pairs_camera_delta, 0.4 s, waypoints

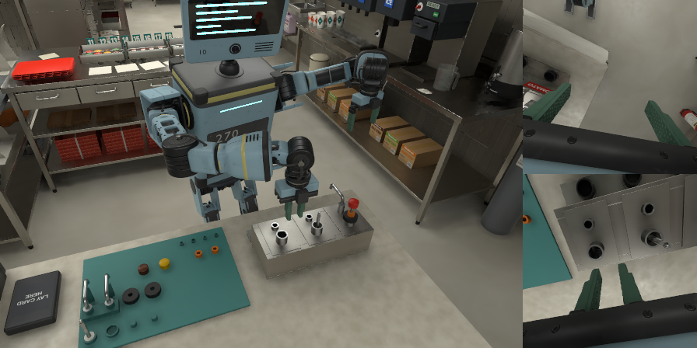R 95 116 990, -1 80 60, 94 -19 28, 26. L 373 -188 1272, -2 80 60, 84 -31 44, 110. Base. Camera 906, 2 -80 -60

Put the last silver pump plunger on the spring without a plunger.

R: position x=-131 y=+47 z=-43 rotation rx=+0.1 ry=-0.1 rz=+0.3 | L: position x=+0 y=+0 z=+1 | base forward=+0 left=+0 turn_left=+0.0
